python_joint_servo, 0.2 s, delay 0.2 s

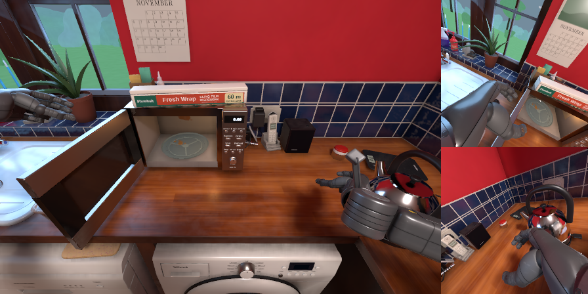R joints 55 69 -65 131 13 -88 154, 487 -330 1099, 79 21 -58, 25 -97 0, 60, tips 15 9 125, 23 84 126, 6 84 126, -10 40 66, -21 39 60. L joints 50 45 9 99 55 -91 63, 534 400 1294, 49 -66 -57, -80 -60 0, 60, tips 15 -10 125, 24 -84 125, 6 -84 125, -10 -40 66, -22 -39 60. Torso joints 385. Base. Head 0 34. Camera 82 1 1495, 82 0 -57, 0 -100 0
right.servo_j([0.962, 1.206, -1.140, 2.290, 0.225, -1.539, 2.696])
right.gripper.move(0.060)
right.move_thumb(0.015, 0.009, 0.125)
right.move_index(0.023, 0.084, 0.126)
right.move_middle(0.006, 0.084, 0.126)
right.move_ring(-0.010, 0.040, 0.066)
right.move_little(-0.021, 0.039, 0.060)
left.servo_j([0.867, 0.786, 0.166, 1.735, 0.963, -1.581, 1.091])
left.gripper.move(0.060)
left.move_thumb(0.015, -0.010, 0.125)
left.move_index(0.024, -0.084, 0.125)
left.move_middle(0.006, -0.084, 0.125)
left.move_ring(-0.010, -0.040, 0.066)
left.move_little(-0.022, -0.039, 0.060)
torso.move(0.385)
base.move(0.000, 0.000, 0.000)
head.move(0.000, 0.601)

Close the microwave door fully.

right.servo_j([0.960, 1.210, -1.140, 2.290, 0.226, -1.533, 2.697])
right.move_ring(-0.010, 0.041, 0.065)
right.move_little(-0.021, 0.039, 0.059)
left.servo_j([0.869, 0.785, 0.163, 1.738, 0.961, -1.582, 1.095])
left.gripper.move(0.059)
left.move_thumb(0.015, -0.009, 0.124)
left.move_little(-0.021, -0.039, 0.059)
base.move(0.022, 0.027, 0.083)
head.move(0.000, 0.604)
